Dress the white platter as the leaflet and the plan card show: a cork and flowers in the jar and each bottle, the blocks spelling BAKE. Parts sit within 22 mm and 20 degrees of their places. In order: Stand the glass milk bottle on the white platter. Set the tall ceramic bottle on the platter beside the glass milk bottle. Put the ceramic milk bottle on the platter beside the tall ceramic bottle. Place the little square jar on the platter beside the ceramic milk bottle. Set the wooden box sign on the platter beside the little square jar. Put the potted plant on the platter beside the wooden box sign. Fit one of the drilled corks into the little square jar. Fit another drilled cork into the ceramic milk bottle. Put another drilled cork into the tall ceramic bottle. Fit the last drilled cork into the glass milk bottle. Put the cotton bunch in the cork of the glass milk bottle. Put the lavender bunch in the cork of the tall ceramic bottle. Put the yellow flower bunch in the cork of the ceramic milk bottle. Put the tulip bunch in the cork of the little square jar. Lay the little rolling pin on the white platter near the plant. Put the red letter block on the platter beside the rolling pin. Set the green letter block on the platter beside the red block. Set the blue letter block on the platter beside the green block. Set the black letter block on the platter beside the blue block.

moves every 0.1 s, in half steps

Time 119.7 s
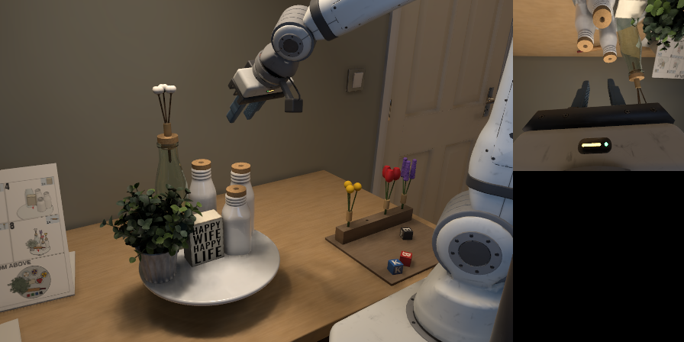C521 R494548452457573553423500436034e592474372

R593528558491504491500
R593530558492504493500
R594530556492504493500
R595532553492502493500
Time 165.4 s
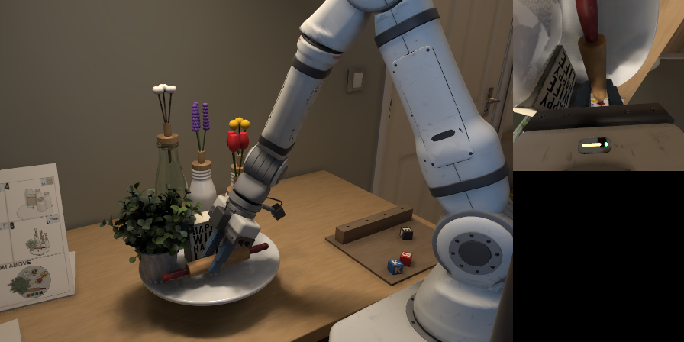C521 R477615417451586485551514415028e546484402

hold
hold
R502510499
R503522501
R503526501
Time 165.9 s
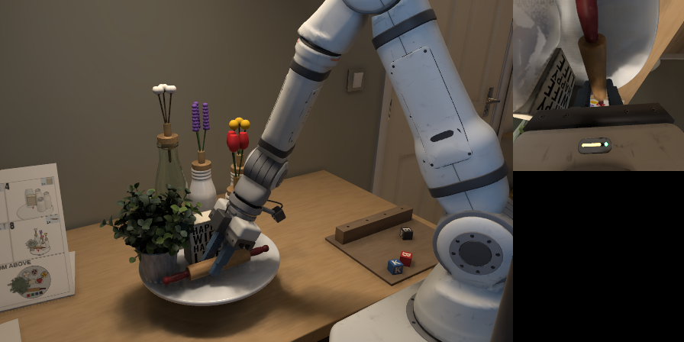C521 R477617417451586485551514415028e544486403

R503520501
R502510499
hold
hold
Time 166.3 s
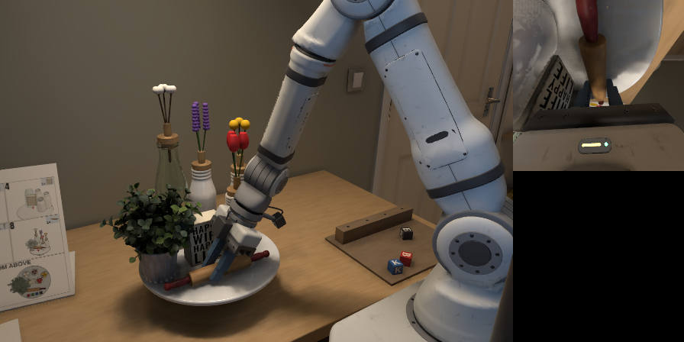C521 R477620417451586485551514415028e542487404

R500500500500500500510
R500500500500500500506
hold
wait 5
R500496500
